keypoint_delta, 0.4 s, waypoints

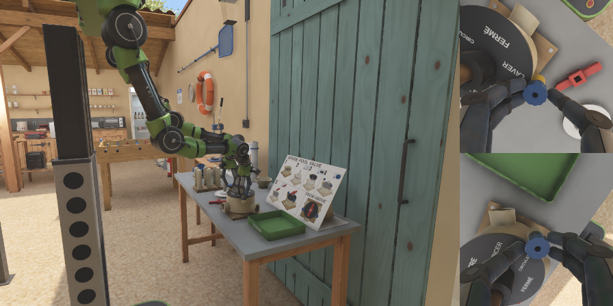R 64 398 1190, -5 100 -8, -54 -9 -83, 28, tips 0 -23 145, 12 22 146, -12 22 146. L -1 398 1339, 7 100 -5, -81 9 58, 27, tips 0 22 146, 12 -22 147, -12 -21 147. Base. Camera 1329, 0 17 99, 100 1 0

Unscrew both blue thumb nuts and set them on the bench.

R500501500488498483513501516t500517494i500487496m500487496 L500501499516498489486501515t500478491i500516494m500517494 B500500500
